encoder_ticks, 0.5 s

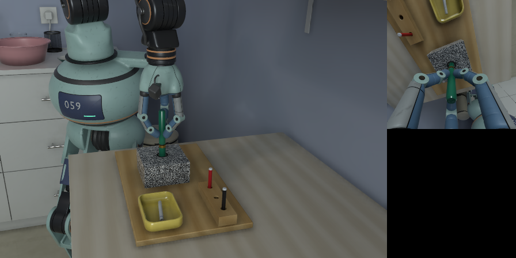R joints -42 35 98 -8 42 160, 373 353 121, 0 0 -100, -38 -92 0, 9, tips 0 -12 146, 10 6 146, -12 7 145. Torso joints 280. Base. Camera 1126 563 446, -91 -17 -38, -19 98 2
1569,2447,3158,1963,2526,3869,9,0,-12,146,10,6,146,-12,7,145,280,0,0,2048

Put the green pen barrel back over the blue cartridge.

1569,2445,3162,1962,2524,3847,19,0,-18,146,15,9,147,-17,9,145,280,0,0,2048
